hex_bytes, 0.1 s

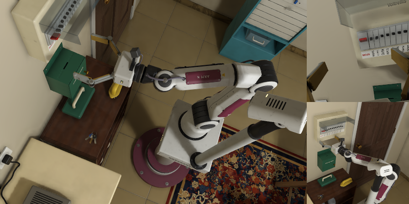R -81 809 478, -96 3 27, 27 0 96, 144. Camera 2224, 17 91 37, 98 -18 0

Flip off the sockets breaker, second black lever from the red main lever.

8727F285380C869805000
